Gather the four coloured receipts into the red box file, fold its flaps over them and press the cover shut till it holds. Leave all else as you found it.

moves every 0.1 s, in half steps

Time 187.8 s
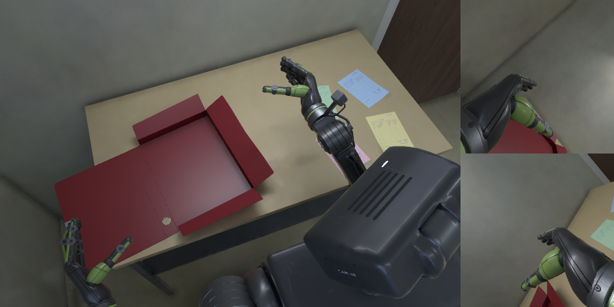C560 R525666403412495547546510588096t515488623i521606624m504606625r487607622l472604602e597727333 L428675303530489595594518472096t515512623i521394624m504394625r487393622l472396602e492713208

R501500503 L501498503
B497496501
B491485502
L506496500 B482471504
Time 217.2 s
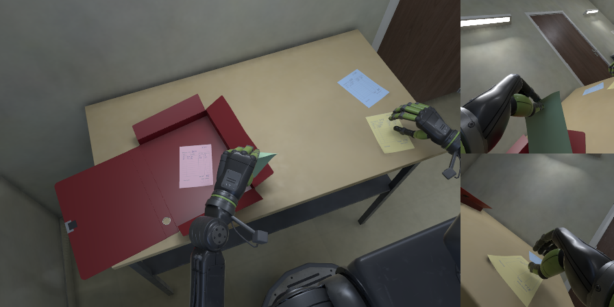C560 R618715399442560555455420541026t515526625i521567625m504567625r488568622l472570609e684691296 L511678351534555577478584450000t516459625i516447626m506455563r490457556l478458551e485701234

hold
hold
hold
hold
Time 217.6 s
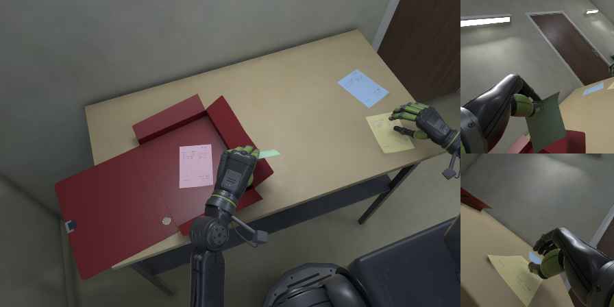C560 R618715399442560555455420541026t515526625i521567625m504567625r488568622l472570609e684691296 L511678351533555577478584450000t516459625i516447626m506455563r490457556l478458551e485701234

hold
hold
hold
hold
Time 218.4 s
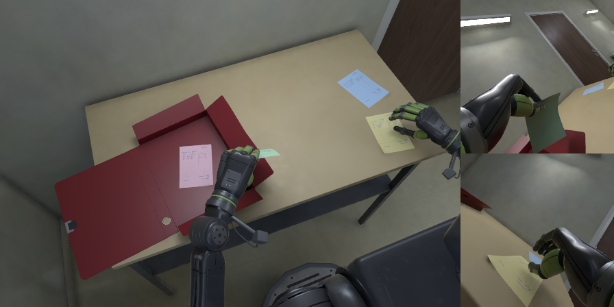C560 R618715399442560555455420541026t515526625i521567625m504567625r488568622l472570609e684691296 L511678351533555577478584450000t516459625i516447626m506455563r490457556l478458551e485701234

hold
hold
hold
hold
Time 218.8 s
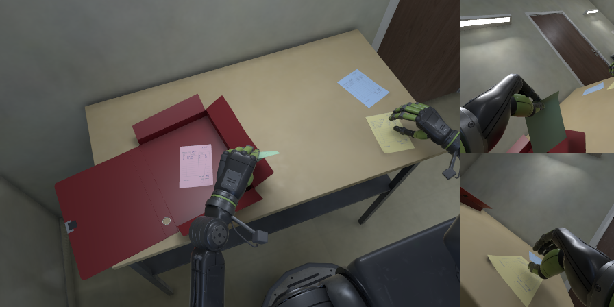C560 R618715399442560555455420541026t515526625i521567625m504567625r488568622l472570609e684691296 L511678350533555577478584450000t516459625i516447626m506455563r490457556l478458551e485701234

hold
hold
hold
hold
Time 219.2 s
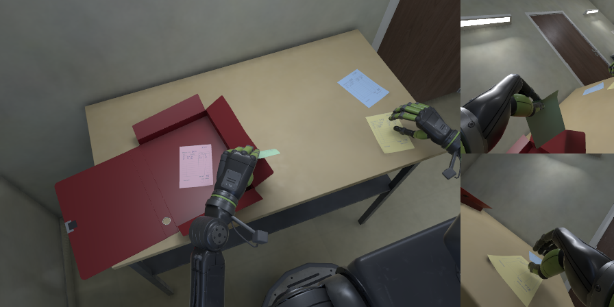C560 R618715399442560555455420541026t515526625i521567625m504567625r488568622l472570609e684691296 L511678351533555577478584450000t516459625i516447626m506455563r490457556l478458551e485701234

hold
hold
hold
hold
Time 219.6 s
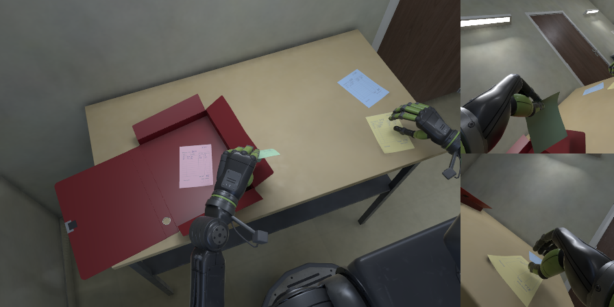C560 R618715399442560555455420541026t515526625i521567625m504567625r488568622l472570609e684691296 L511678351533555577478584450000t516459625i516447626m506455563r490457556l478458551e485701234

hold
hold
hold
hold
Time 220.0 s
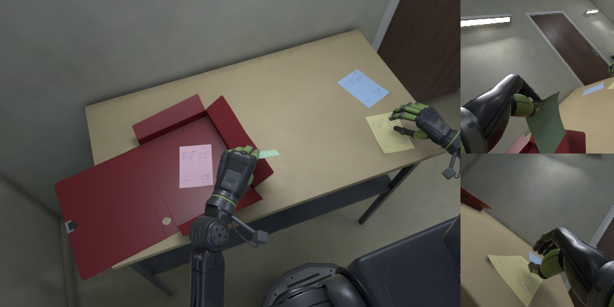C560 R618715399442560555455420541026t515526625i521567625m504567625r488568622l472570609e684691296 L511678351533555577478584450000t516459625i516447626m506455563r490457556l478458551e485701234

hold
hold
hold
hold
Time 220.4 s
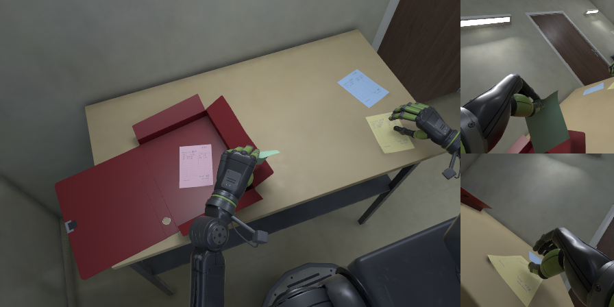C560 R618715399442560555455420541026t515526625i521567625m504567625r488568622l472570609e684691296 L511678351533555577478584450000t516459625i516447626m506455563r490457556l478458551e485701234

hold
hold
hold
hold
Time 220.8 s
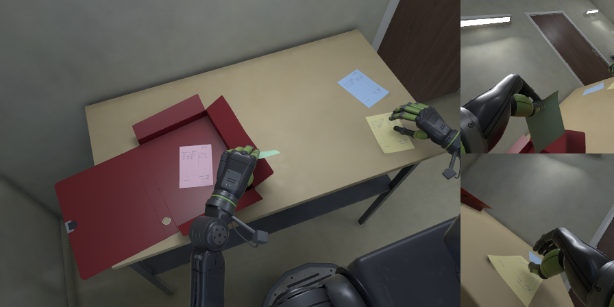C560 R618715399442560555455420541026t515526625i521567625m504567625r488568622l472570609e684691296 L511678351533555577478584450000t516459625i516447626m506455563r490457556l478458551e485701234

hold
hold
hold
hold
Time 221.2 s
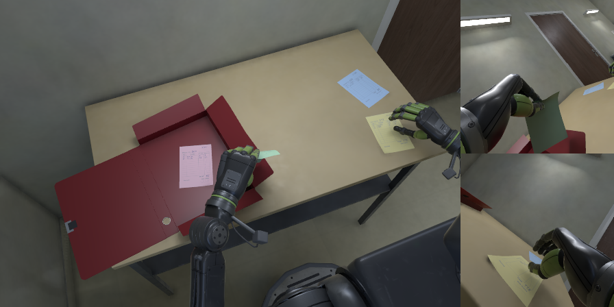C560 R618715399442560555455420541026t515526625i521567625m504567625r488568622l472570609e684691296 L511678350533555577478584450000t516459625i516447626m506455563r490457556l478458551e485701234

hold
hold
hold
hold
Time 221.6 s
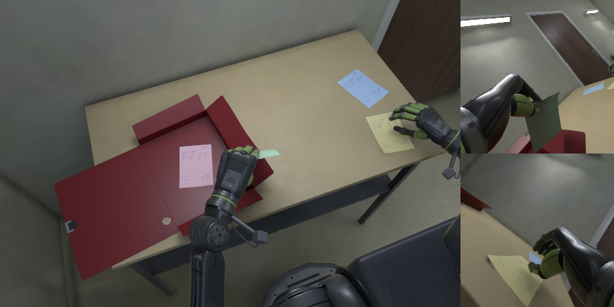C560 R618715399442560555455420541026t515526625i521567625m504567625r488568622l472570609e684691296 L511678351533555577478584450000t516459625i516447626m506455563r490457556l478458551e485701234

hold
L479498509
L456498519
L440498526
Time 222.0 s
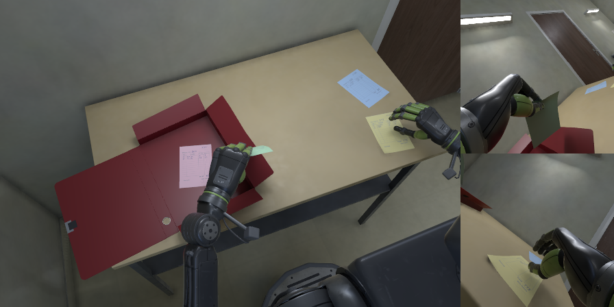C560 R618715399442560555456420541026t515526625i521567625m504567625r488568622l472570609e684691296 L505678353534555577478584450000t516459625i516447626m506455563r490457556l478458551e483700235

L435498528
L435500530
L436502531
L437506529
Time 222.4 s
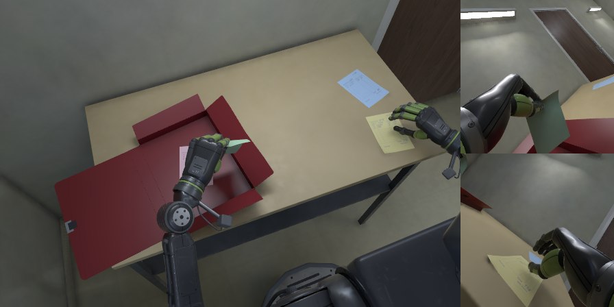C560 R618715399442560555455420541026t515526625i521567625m504567625r488568622l472570609e684691296 L492679360534555576478584450000t516459625i516447626m506455563r490457556l478458551e479699243

R500500500 L437510529497500501500
R499506497500502500500 L438514532497502501500
R497514497500504500500 L440518532497502501500
R497516497 L443522531497502501500
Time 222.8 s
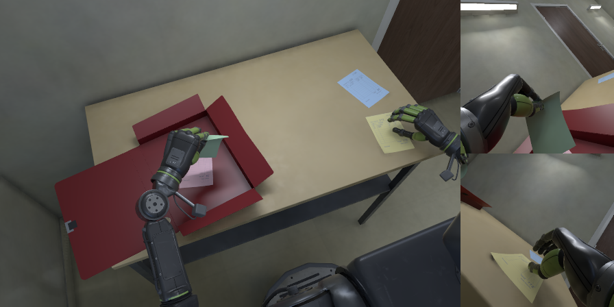C560 R617717399443561555456420542026t515526625i521567625m504567625r488568622l472570609e683692295 L479683367535557575477582448000t516459625i516447626m506455563r490457556l478458551e477698252

R497514497500504500500 L446524528497502503500
R499508497 L451520526497502503500
L462516520
Rt500498500 L479508511
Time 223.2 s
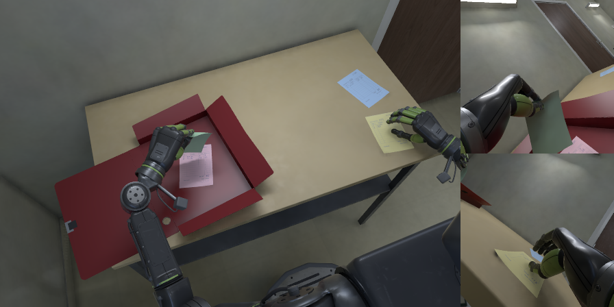C560 R617719398444561556457420542024t515528624i521567625m504567625r488568622l472570609e681693294 L470687372535558573475581448000t516459625i516447626m506455563r490457556l478458551e475697261

hold
Rt500497500
hold
Rt500496501
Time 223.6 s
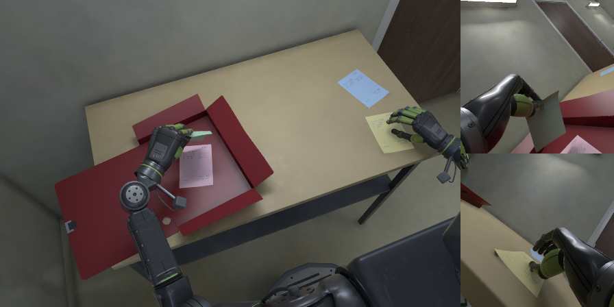C560 R617719398444561556457420542024t515528624i521567625m504567625r488568622l472570609e681693294 L469687373535558573475581447000t516459625i516447626m506455563r490457556l478458551e475697261

hold
Rt500495501 L501498498
R500500500 L503498497
Rt500495501
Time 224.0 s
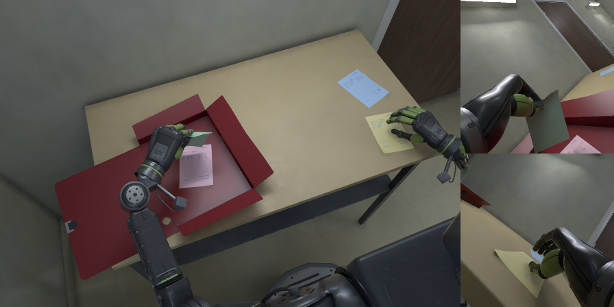C560 R617719398444561556457420542025t515528624i521567625m504567625r488568622l472570609e681693294 L470687372535558573475581447000t516459625i516447626m506455563r490457556l478458551e475697261

hold
Rt500494501
hold
hold
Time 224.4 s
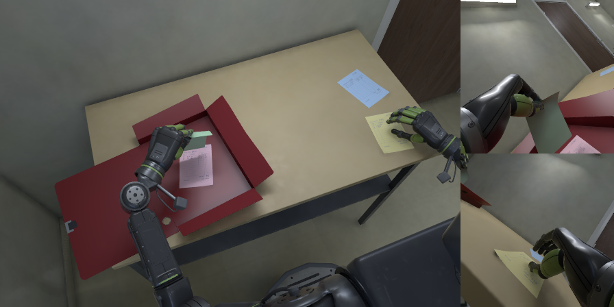C560 R617718398444561556457420542025t515528624i521567625m504567625r488568622l472570609e681693294 L470687372535558573475581447000t516459625i516447626m506455563r490457556l478458551e475697261

L488516504
Rt500493501 L477532508
L481542499498500499500
L489544485497500501500
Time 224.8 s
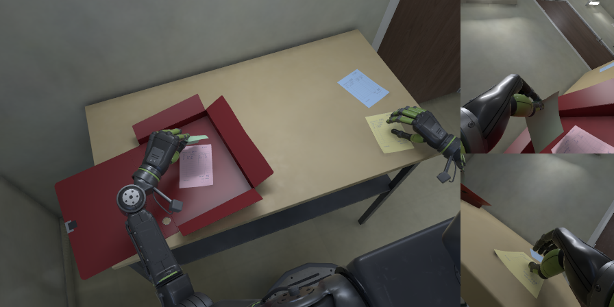C560 R617718399444561556457420542025t515527624i521567625m504567625r488568622l472570609e681693294 L466695373535559573475581447000t516459625i516447626m506455563r490457556l478458551e476697263

L501544470497500503500
L510540463495500502500e505508459
Rt499493501 L514538458492502503500e505506455
L513538460492502503500e508506458
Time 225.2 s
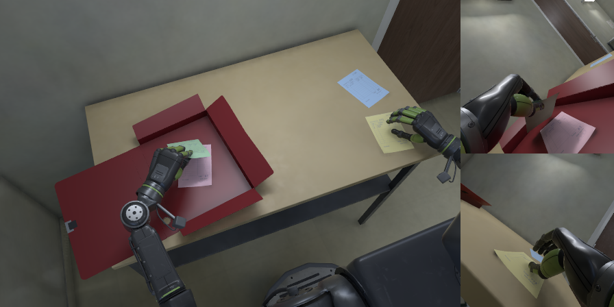C560 R617718398444560556457420542026t515527624i521567625m504567625r488568622l472570609e681693294 L468704364534563570473578443000t516459625i516447626m506455563r490457556l478458551e477699255

L512540464492500503500
Rt500492501 L510542468492500505500
L508540475490500505500
R500500500 L499500497500500500500
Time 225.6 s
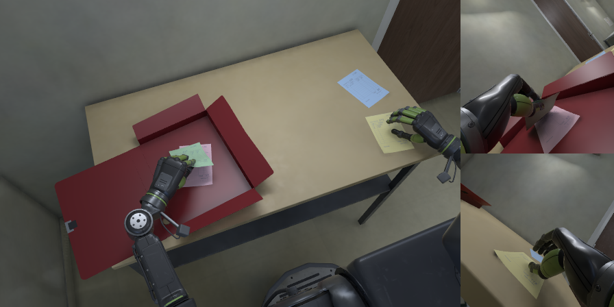C560 R617718398444560556457420542026t515526624i521567625m504567625r488568622l472570609e681693294 L469708361533565569472576442000t516459625i516447626m506455563r490457556l478458551e479700251

hold
L501500498
L501500498
hold
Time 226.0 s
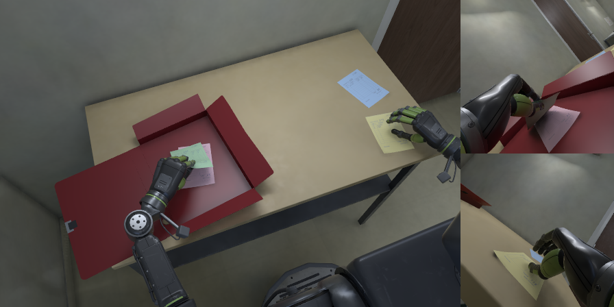C560 R617718398444560556457420542027t515526624i521567625m504567625r488568622l472570609e681693294 L469708361533565569472576442000t516459625i516447626m506455563r490457556l478458551e479700251

Rt500494501
L502508494495502502500
L503522486492502503500
L503530482492500503500
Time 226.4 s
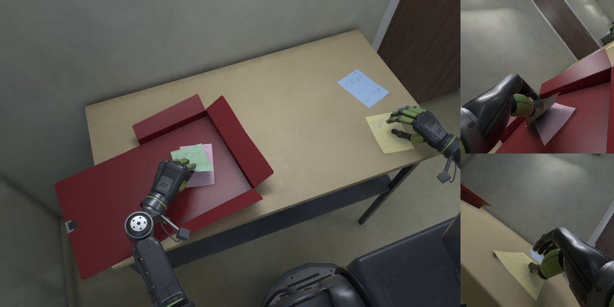C560 R617718398444560556457420542027t515526625i521567625m504567625r488568622l472570609e681693294 L469711359532568566471574439000t516459625i516447626m506455563r490457556l478458551e479700249

L504532484492500503500
L504530489492500503500t500491496i502510496m500500501r500500501l500500501
R502502501t500495501 L504530489492500503500t499503499i500498500m500501505r501503503l501502503
L496516481494500504500t499515499i499485500m500502508r501503506l501503505
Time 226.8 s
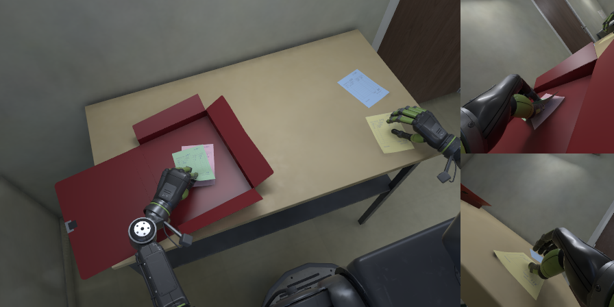C560 R617718398444560556457420542027t515526625i521567625m504567625r488568622l472570609e681693294 L470718356531572563469570435000t516462625i517448626m506456566r490459558l479460553e480700247

L487500472t499516499i499482499m500500506r500501505l500501504
L483478466t499514500i498483499m500500506r500500504l500500503
L484462468t500507500i499492499m500501503l500500502
L488440476t500502500m500500502r500500502
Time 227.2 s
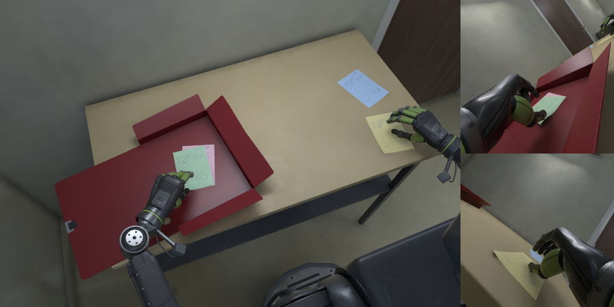C560 R617718398444560556457420542027t515526625i521567625m504567625r488568622l472570609e681693294 L466713349530572562468569435019t515477624i515429625m507457573r490460563l478461557e478698241

Rt500495500 L493422484m500500501r500500502l500500502
L497426490r500500502e473472481
L498444495r500500502l501500502e477476487
L499468497
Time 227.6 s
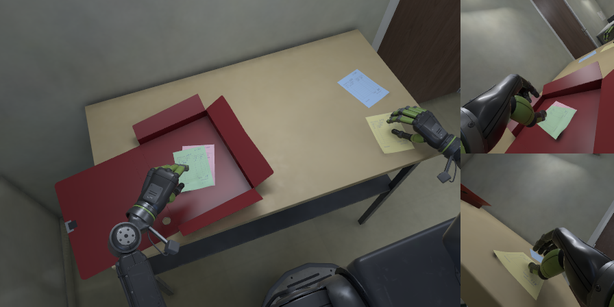C560 R617718398444560556457420542027t515526624i521567625m504567625r488568622l472570609e681693294 L465699347530573562468569435019t515477624i515429625m507457574r490460566l479461559e473693237

Rt499496501
L500498500
hold
L500498500
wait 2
L501498503
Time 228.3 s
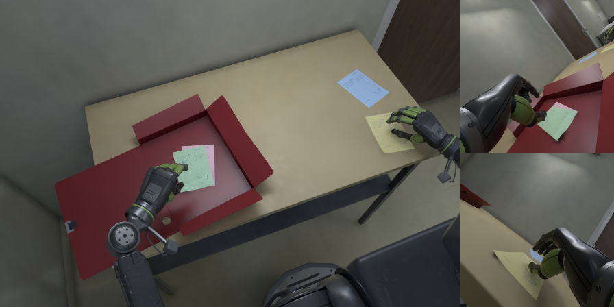C560 R617718398444560556457420542027t515526625i521567625m504567625r488568622l472570609e681693294 L465698347530572562469569435019t515477624i515429625m507457574r490460566l479461560e472692237

Rt500496500
hold
hold
Rt499497501
R494500498 L507498498503500499500
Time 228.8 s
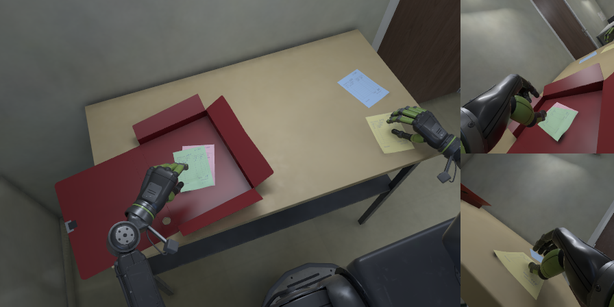C560 R617718398444561556457420542027t515526624i521567625m504567625r488568622l472570609e681693294 L465698347530572562469569435019t515477624i515429625m507457574r490460566l479461560e472692237

R479502488 L529500498503502497500
R459502473 L557502497506504496500
R437502458502498501500 L586502493508504495500
R421502450t501496500 L607502490511506494500
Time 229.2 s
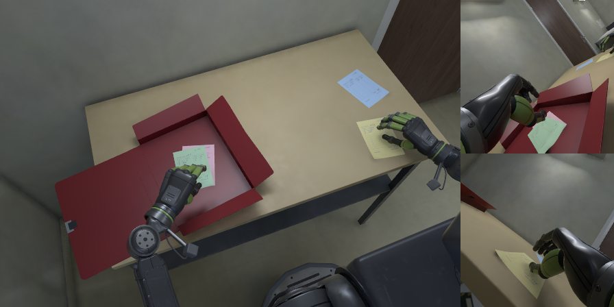C560 R607718392443560556457420541025t513527624i521567625m504567625r488568622l472570609e680695291 L480698346534568565469573439019t515477624i515429625m507457574r490460566l479461560e478696234

R410500444499498502500t502495500 L618502490513508494500e556530472
R406500440499496502500t502495501 L623504492514508492500e561528476
R406500440 L623504492514506492500e566528479
R406500440502498501500t502496501 L622504490514506492500
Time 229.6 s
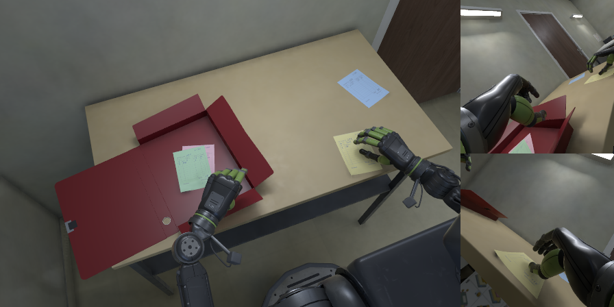C560 R587718379442560555456420541026t514527624i521567625m504567625r488568622l472570609e674699286 L506698344540559570471581449019t515477624i515429625m507457574r490460566l479461560e491702229

R406500440501496503500 L623506488512508492500
R407500442501496503500 L617512481512508492500
R407500442 L606528464509506493500
R405500441502498501500t501495501 L591544448506504496500
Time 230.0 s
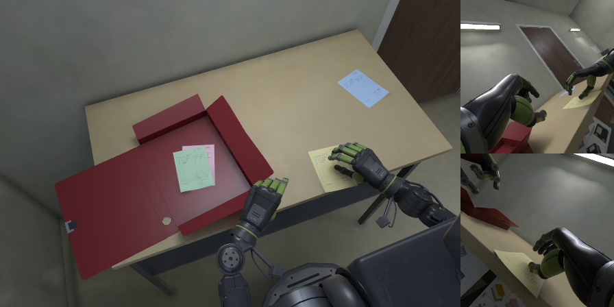C560 R567718366440559555456419539026t515526624i521567625m504567625r488568622l472570609e663705281 L530702337546551573473586457019t515477624i515429625m507457574r490460566l479461560e509706223

R405500441501496503500 L574558437
R407500442 L558566434e566472440
R415502448 L537572448e532474457
R427502456500498500500 L522570466e512486479
